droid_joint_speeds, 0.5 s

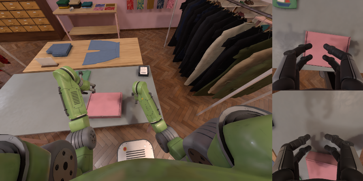R joints -22 -21 52 84 129 125 -18, 478 -72 125, 28 -2 -96, -95 10 -28, 38, tips 19 -27 146, 18 27 146, -18 28 146, -18 -27 146. L joints 14 -26 87 61 136 131 -149, 518 289 242, 31 1 -95, 1 -100 0, 30, tips 18 23 147, 18 -23 147, -18 -22 147, -18 23 146. Torso joints 766. Base. Camera 103 -8 800, 55 -7 -83, -12 -99 0

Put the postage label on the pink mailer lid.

[0.14, 0.11, 0.00, 0.15, 0.05, -0.28, 0.03, 0.68, 0.000, 0.000, 0.000, 0.000, 0.000, 0.000, 0.000, 0.000, 0.000, 0.000, 0.000, 0.000, 0.00, 0.00, 0.00, 0.00, 0.00, 0.00, 0.00, 0.77, 0.000, 0.000, 0.000, 0.000, 0.000, 0.000, 0.000, 0.000, 0.000, 0.000, 0.000, 0.000, 0.000, 0.000, 0.000, 0.000]
